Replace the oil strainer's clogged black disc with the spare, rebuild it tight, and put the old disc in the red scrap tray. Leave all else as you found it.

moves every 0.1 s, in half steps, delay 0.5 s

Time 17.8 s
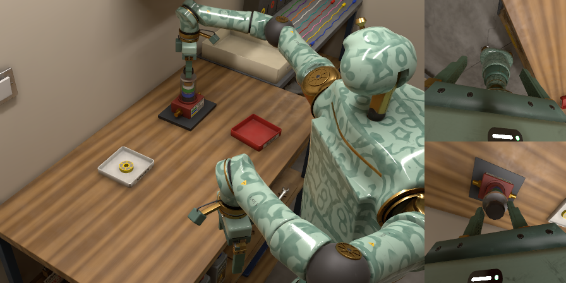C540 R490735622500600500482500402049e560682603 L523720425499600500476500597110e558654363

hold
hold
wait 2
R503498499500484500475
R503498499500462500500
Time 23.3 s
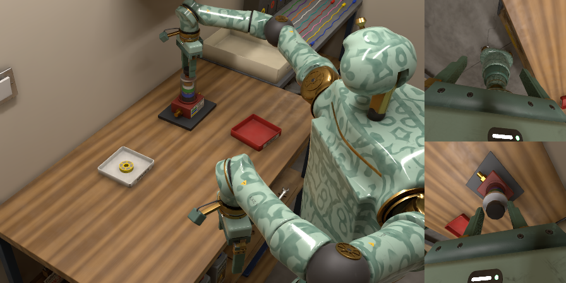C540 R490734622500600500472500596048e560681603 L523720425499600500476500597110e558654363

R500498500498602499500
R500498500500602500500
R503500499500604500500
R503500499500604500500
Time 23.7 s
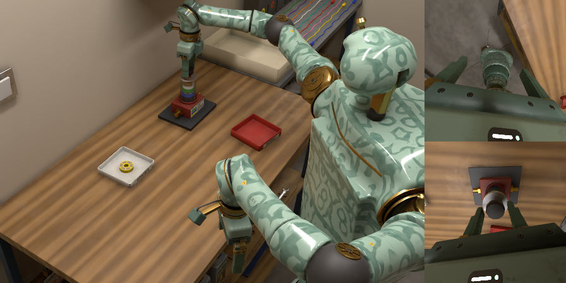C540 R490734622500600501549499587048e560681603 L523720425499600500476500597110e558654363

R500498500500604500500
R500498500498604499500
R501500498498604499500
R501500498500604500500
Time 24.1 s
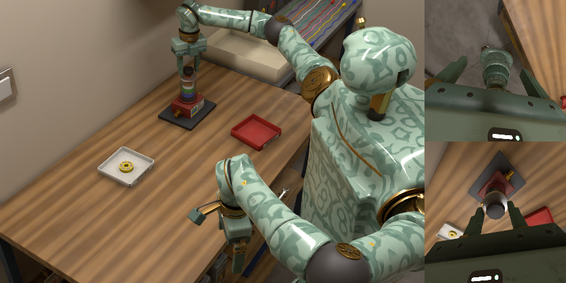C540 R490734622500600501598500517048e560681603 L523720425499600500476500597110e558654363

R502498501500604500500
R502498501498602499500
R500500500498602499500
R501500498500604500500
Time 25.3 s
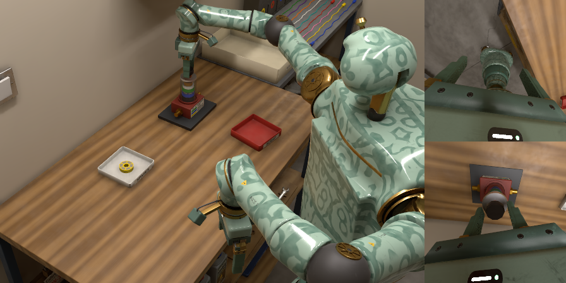C540 R490734622500600501480501402048e560681603 L523720425499600500476500597110e558654363

hold
R503498499500484500476
R503498499500462500500
R500498500500434500500
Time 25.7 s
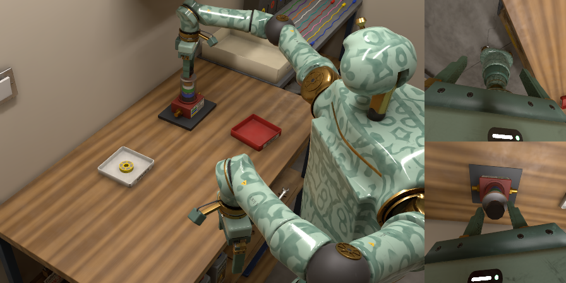C540 R490734622500600501480500402048e560681603 L523720425499600500476500597110e558654363

R500498500500410500500
R500498500502398501500
R501498498502396501500
R501498498502396501500
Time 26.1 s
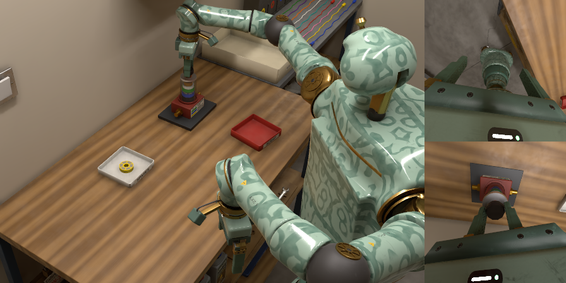C540 R490734622500600501493501400037e560681603 L523720425499600500476500597110e558654363

R501498498502396501500
R501498498502396501500
R501498498501396503500
R501498498501396503500
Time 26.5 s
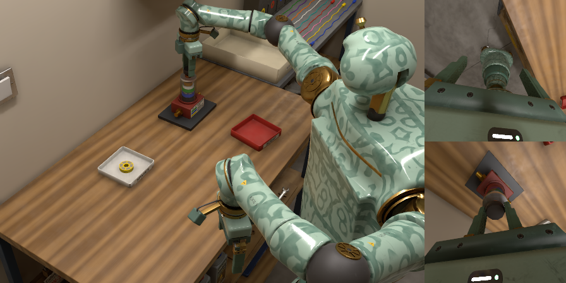C540 R490734622500600500562500421037e560681603 L522720425499600500476500597110e558654363

R501498498501396503500
R501498498501396503500
R501498498501394503500
R501498498501394503500
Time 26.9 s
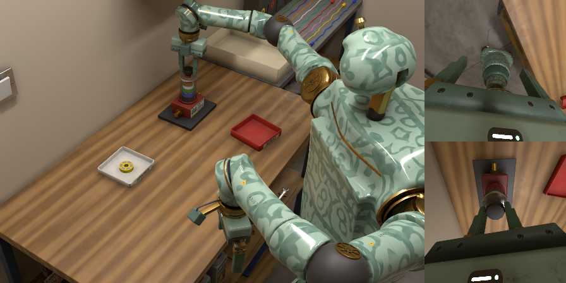C540 R490734622500600500599500489037e560681603 L522720425499600500476500597110e558654363

R501498498499396502500
R503498499500396500500
R503498499499396502500
R503498499499396502500
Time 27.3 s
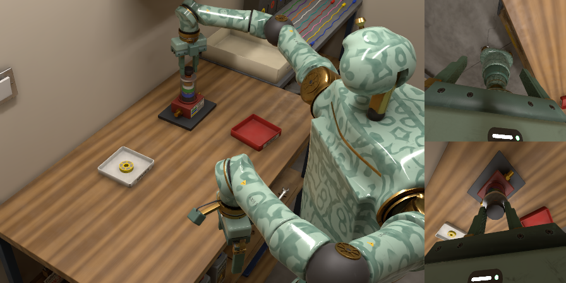C540 R490734622500600501577499563037e560681603 L522720425499600500476500597110e558654363

R503498499500396500500
R503498499500396500500
R503498499502396501500
R503498499502396501500
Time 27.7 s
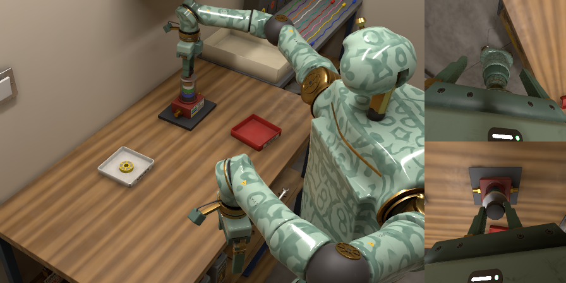C540 R490734622500600501509499600037e560680603 L522720425499600500476500597110e558654363

R503498499502396501500
R503498499502396501500
R502498501502396501500
R502498501502396501500
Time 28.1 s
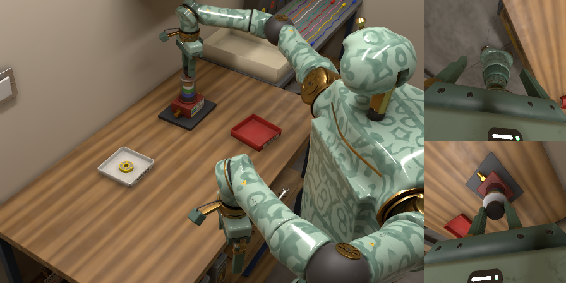C540 R490734622500600501435500576037e560680603 L522720425499600500476500597110e558654363

R502498501501404503500
R502498501501440503500e503502502
hold
hold
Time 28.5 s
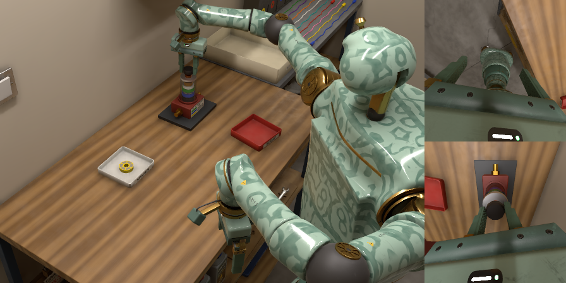C540 R490734622500600500400500507037e560680603 L522720425499600500476500597110e558654363

R502498501500500500500
hold
hold
R502498501500518500512
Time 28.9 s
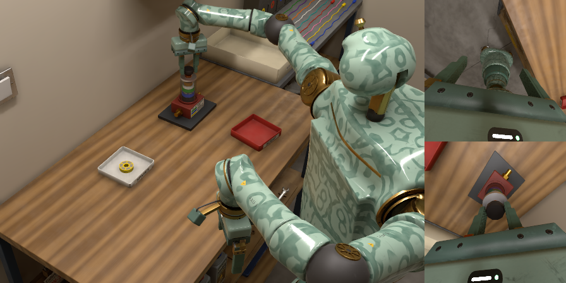C540 R490734622500600501408500462037e560680603 L522720425499600500476500597110e558654363

R502498501500538500500
R501498498499566502500
R501500498500592500500
R500498500500602500500
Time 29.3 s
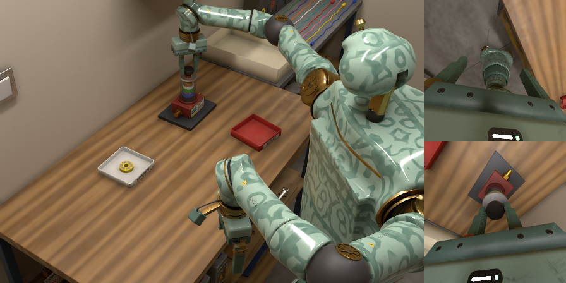C540 R490734622500600501408500461037e560681603 L523720425499600500476500597110e558654363

R498500499498604499500
R500498500498604499500
R500498500500604500500
R503498499500604500500
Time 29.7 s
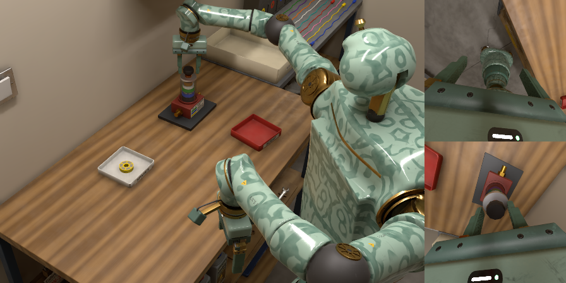C540 R490734622500600501402500518049e560680603 L523720425499600500476500597110e558654363

R503500499500602500500
R500500500500602500500
R500498500500604500500
R500498500500604500500
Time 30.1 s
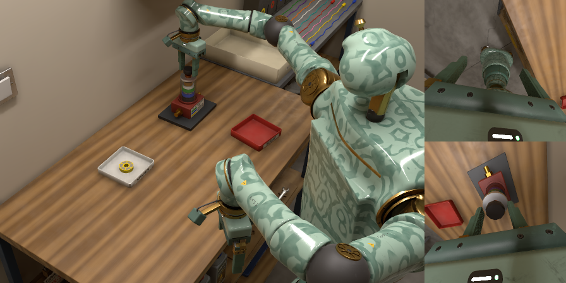C540 R490734622500600501444500583049e560681603 L523720425499600500476500597110e558654363

R500498500500604500500
R501500498498604499500
R501500498498604499500
R502500501500604500500
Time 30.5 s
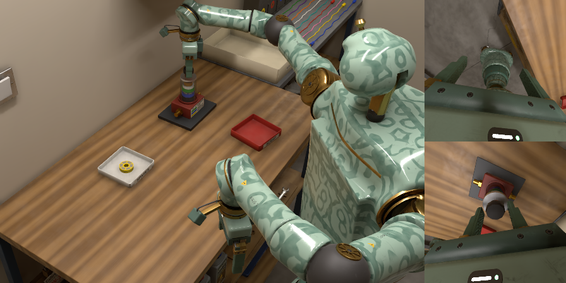C540 R490734622500600501510499600049e560681603 L523720425499600500476500597110e558654363

R502498501500604500500
R501498498500604500500
R501498498500604500500
R500498500498602499500
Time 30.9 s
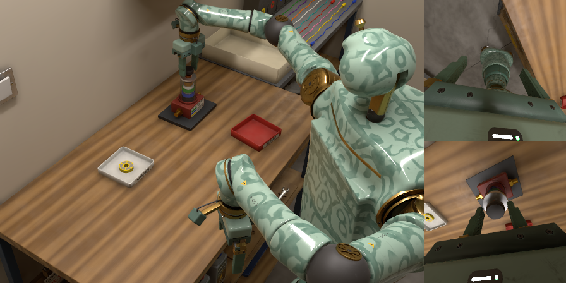C540 R490734622500600500584500555049e560681603 L523720425499600500476500597110e558654363

R500500500498602499500
R501500498500604500500
R503500499500604500500
R502498501498604499500
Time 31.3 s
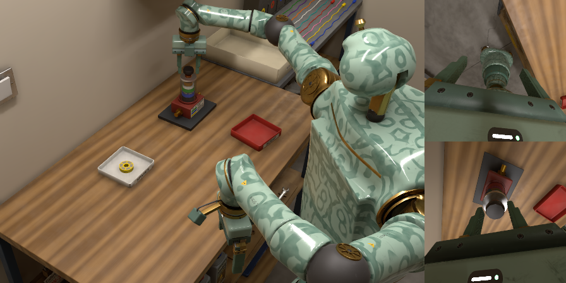C540 R490734622500600501598500479049e560681603 L523720425499600500476500597110e558654363

R500498500498604499500
R501500498500604500500
R502500501500596500500
R503498499500560500500
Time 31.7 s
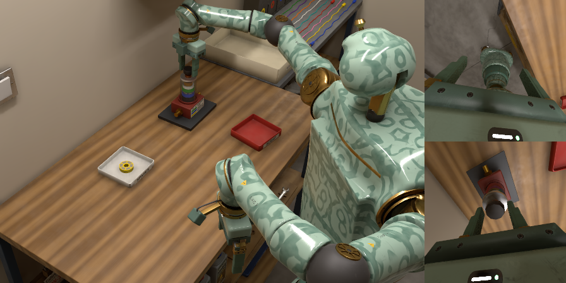C540 R490734622500600501562501421049e560681603 L523720425499600500476500597110e558654363

hold
hold
R500500500
R500498500499500502500
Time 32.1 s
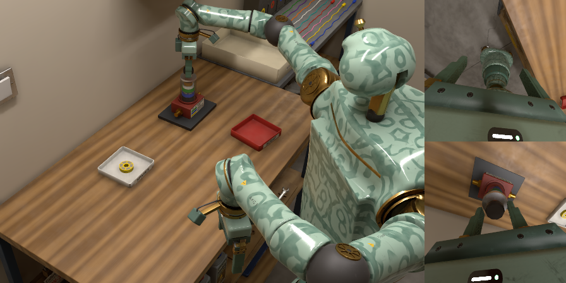C540 R490734622500600501484501401049e560681603 L523720425499600500476500597110e558654363

hold
R502498501500500500500
R500500500
hold
hold
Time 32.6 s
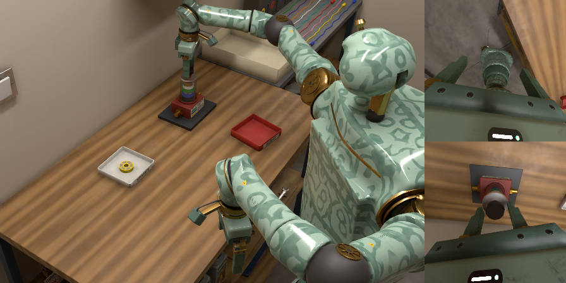C540 R490734622500600501481501402049e560681603 L523720425499600500476500597110e558654363

R503498499500484500475
R503498499500462500500
R501498498500434500500
R501498498502410501500
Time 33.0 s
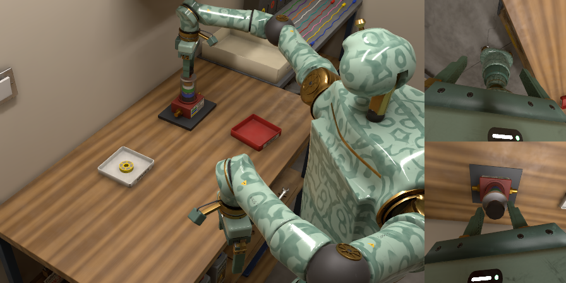C540 R490734622500600501480501402049e560681603 L523720425499600500476500597110e558654363

R501498498502398501500
R501498498502396501500
R501498498502396501500
R501498498502396501500
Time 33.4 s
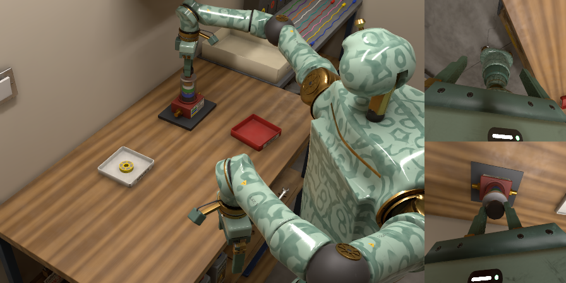C540 R490734622500600500509500400036e560681603 L523720425499600500476500597110e558654363

R501500498502396501500
R501500498502396501500
R500500500501396503500
R501500498501396503500
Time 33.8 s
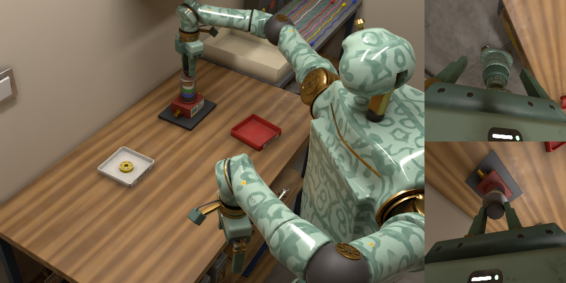C540 R490734622500600500576500436036e560680603 L522720425499600500476500597110e558654363

R501500498501396503500
R501500498501396503500
R501500498501396503500
R501500498499396502500
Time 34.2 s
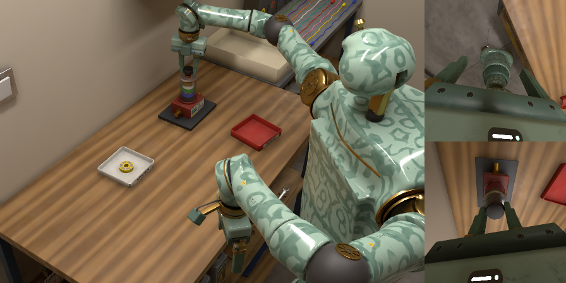C540 R490734622501600500600499509036e559681603 L522720425499600500476500597110e558654363

R501500498500396500500
R501500498500396500500
R503500499500396500500
R503500499500396500500e497502501
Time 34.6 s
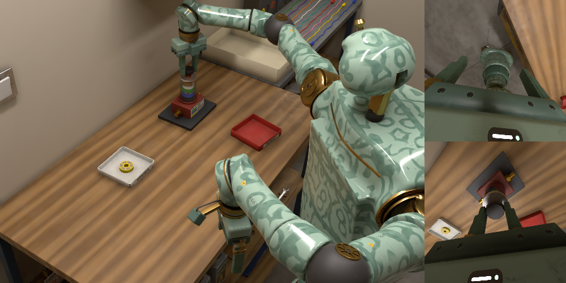C540 R490734622500600501563499577036e560679603 L522720425499600500476500597110e558654363

R503500499500396500500
R503500499500396500500
R503500499500396500500
R503500499502396501500e499500502
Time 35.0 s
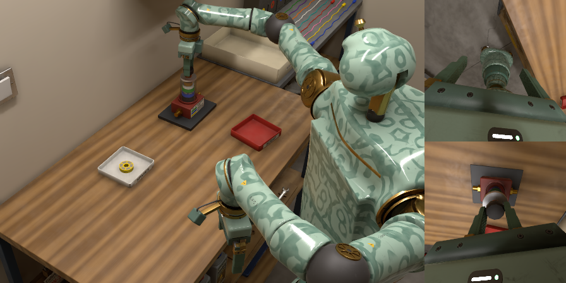C540 R490734622500600501499499600036e560678603 L523720425499600500476500597110e558654363

R503500499502396501500
R501500498502396501500
R501500498502396501500
R503500499499404502500
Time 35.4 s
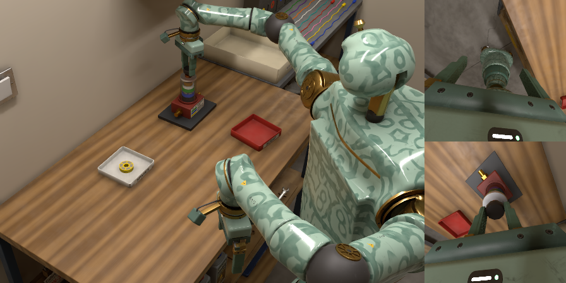C540 R490733622500600500421500562036e560678603 L522720425499600500476500597110e558654363

R503500499499440502500
R503500499500478500500
hold
hold
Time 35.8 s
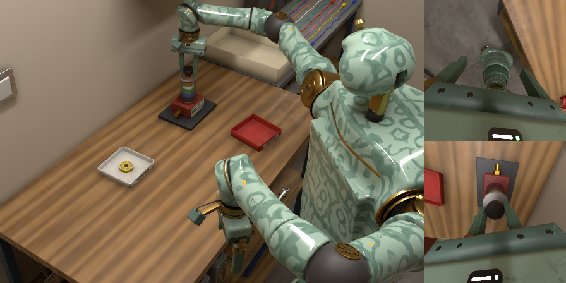C540 R490733622500600501400500497036e560678603 L522720425499600500476500597110e558654363

R503498499500500500500
hold
hold
hold
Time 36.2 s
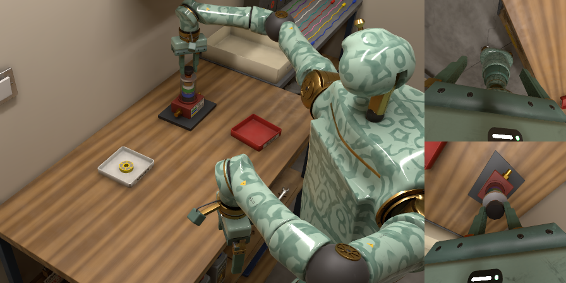C540 R490733622500600501408500461036e560677603 L522720425499600500476500597110e558654363

R503498499500500500500
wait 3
R503498499500504500513
R501498498500520500500
R500500500500540500500
R500500500500566500500
R500500500498590499500
R500498500498602499500
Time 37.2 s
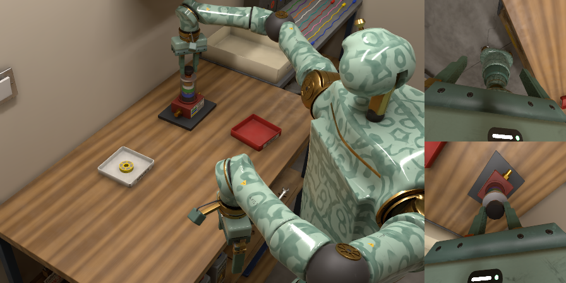C540 R490733622500600501408500461041e560677603 L522720425499600500476500597110e558654363

R500500500500604500500
R500500500500604500500
R500498500500602500500
R501498498500602500500
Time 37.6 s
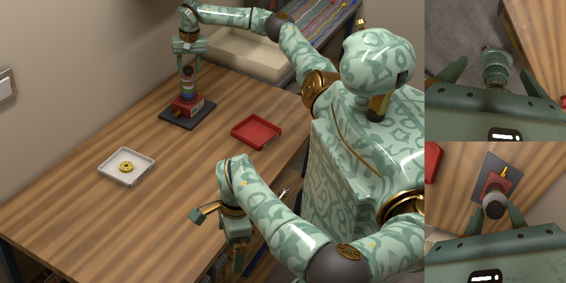C540 R490733622500600500400500508049e560679603 L523720425499600500476500597110e558654363

R503498499500604500500
R502498501500604500500
R500500500500602500500
R500500500498602499500
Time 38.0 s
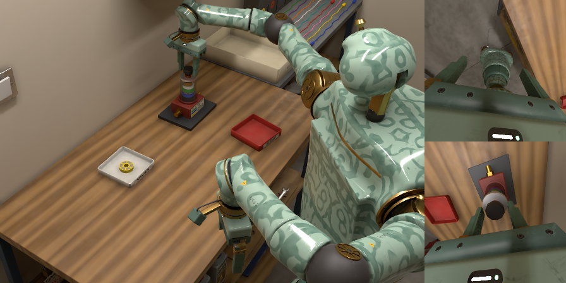C540 R490734622500600501428500570049e559679603 L523720425499600500476500597110e558654363

R500498500498604499500
R501498498500604500500
R501500498500604500500
R500498500500602500500
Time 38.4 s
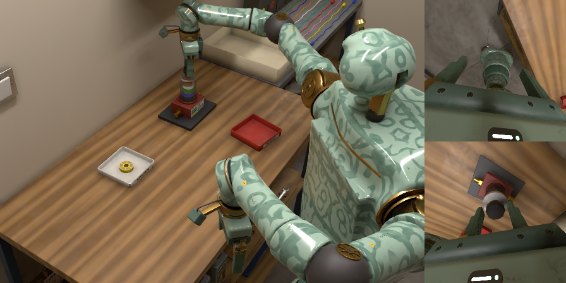C540 R490733622500600501499499600049e560679603 L523720425499600500476500597110e558654363

R500498500500602500500
R502500501500604500500
R503500499498604499500
R501498498498604499500
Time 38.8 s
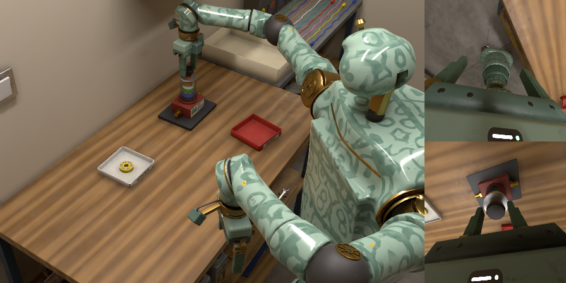C540 R490733622500600501570499571049e559680603 L523720425499600500476500597110e558654363

R500498500500602500500
R500498500500602500500
R503498499500604500500
R503500499498604499500
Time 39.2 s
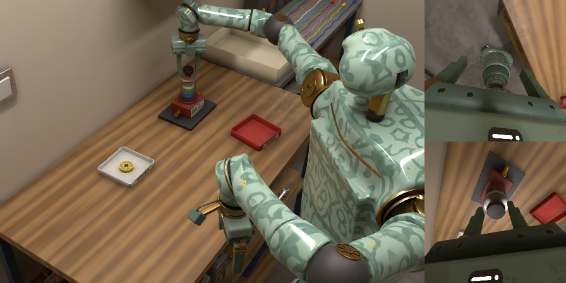C540 R490734622500600501600500501049e560680603 L523720425499600500476500597110e558654363

R500500500498602499500
R500500500500602500500
R500498500500596500500
R501498498500560500500
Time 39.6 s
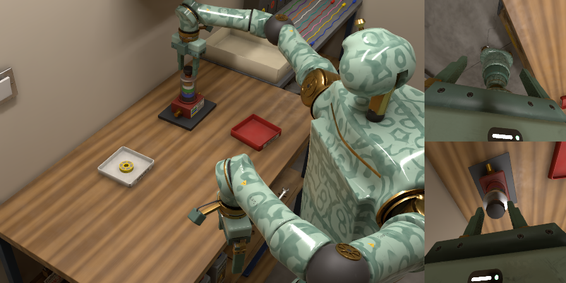C540 R490733622500600501571501430049e560680603 L523720425499600500476500597110e558654363

hold
R502498501500502500500
R502498501
hold
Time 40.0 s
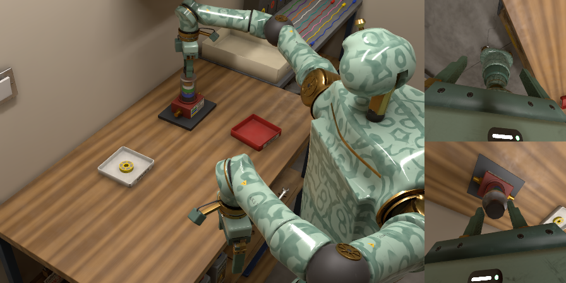C540 R490733622500600501492501400049e559680603 L523720425499600500476500597110e558654363

hold
R500500500500484500475
R500500500500464500500
R501500498500434500500
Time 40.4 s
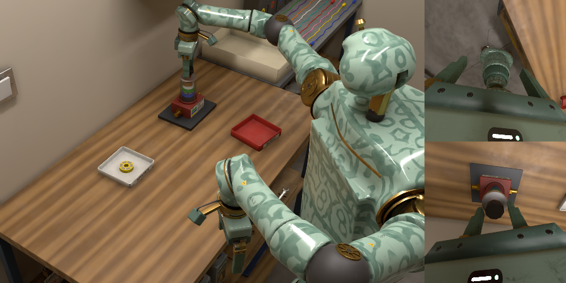C540 R490733622500600501484501401049e560680603 L523720425499600500476500597110e558654363

R501500498500408500500
R501500498500398500500
R501500498500396500500e502504501
R500500500500396500500
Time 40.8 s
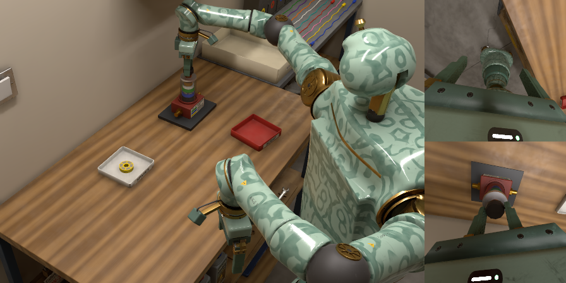C540 R490733622500600501497501400037e559681603 L523720425499600500476500597110e558654363

R500500500502396501500
R500500500501396503500
R500500500500396500500
R499500502502396501500
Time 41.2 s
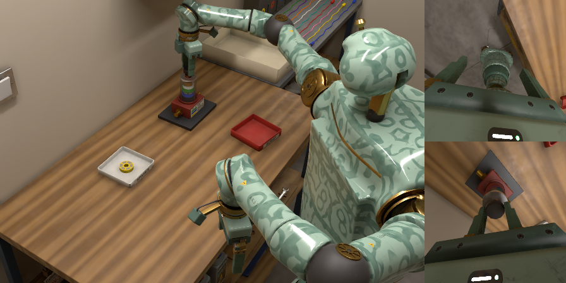C540 R490733622500600501565500424037e559681603 L523720425499600500476500597110e558654363

R499500502501396503500
R499500502501396503500
R499500502501396503500
R497500501501396503500
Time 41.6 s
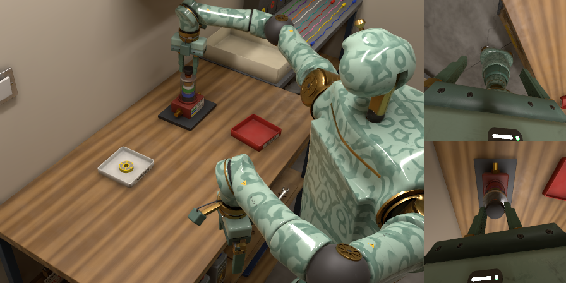C540 R490733622501600501600500493037e559681603 L523720425499600500476500597110e558654363

R497500501501396503500e499506502
R497500501499396502500
R497500501499396502500
R497500501501396503500
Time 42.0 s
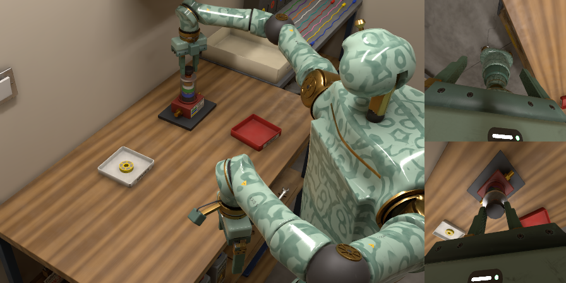C540 R490733622500600501568499573037e560679603 L523720424499600500476500597110e558654363

R497500501501396503500
R498500499500396500500
R498500499502396501500
R498500499501396503500
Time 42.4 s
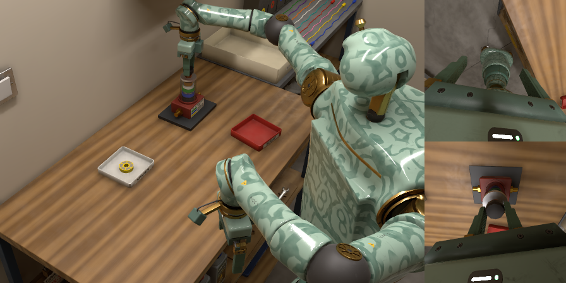C540 R490733622500600501496499600037e560680603 L523720425499600500476500597110e558654363

R498500499500396500500
R498500499502396501500
R499500497501396503500
R501500498500396500500
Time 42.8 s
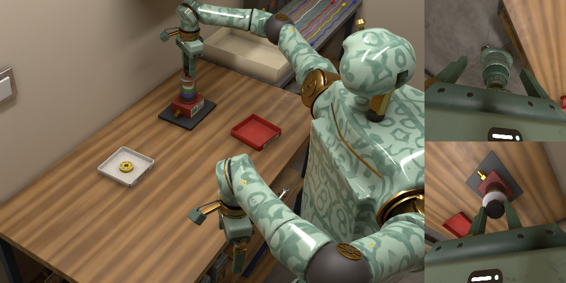C540 R490733622500600501433499574037e560679603 L523720425499600500476500597110e558654363

R501500498500404500500
R501496498500440500500
R501494498e500504500
R501494498e500506500
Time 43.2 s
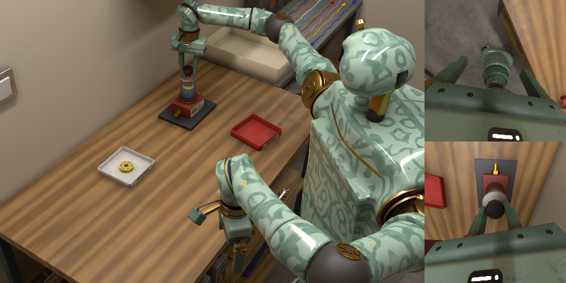C540 R490733622499600501400500494037e560677603 L523720425499600500476500597110e558654363

R501496498500500500500e497504501
hold
hold
hold
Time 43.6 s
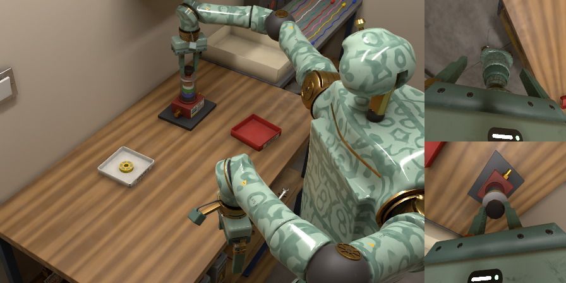C540 R490733622500600501409500459037e560677603 L523720425499600500476500597110e558654363

hold
R501492498
R503484499
R518480502500506500500
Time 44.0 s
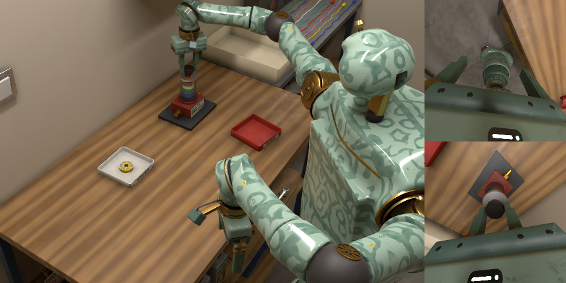C540 R490732622500600501409500459037e560677603 L523720425499600500476500597110e558654363

R538482509500514500500
R562498515500520500500
R580520518500524500500
R589536519498528499500
R589544519498530499500
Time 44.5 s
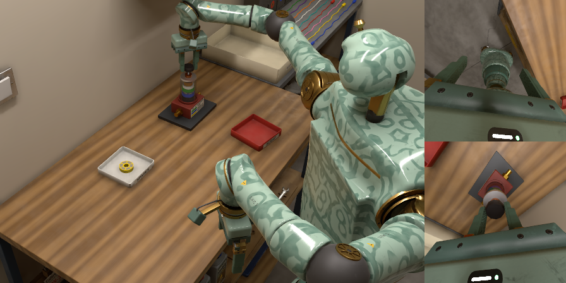C540 R491730622500600501408500460037e561674603 L522720425499600500476500597110e558654363

R581548519498528499500
R580552518498528499500
R575558517501528498500e542502502
R571562517501528498500
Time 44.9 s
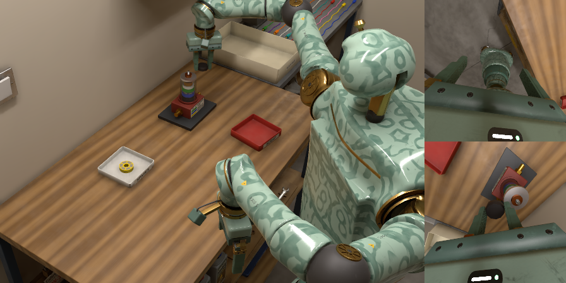C540 R509735626499600501402499480037e574663603 L523720425499600500476500597110e558654363

R566566516498528499500
R563570514500526500500
R554576513501526498500
R544578510500528500500
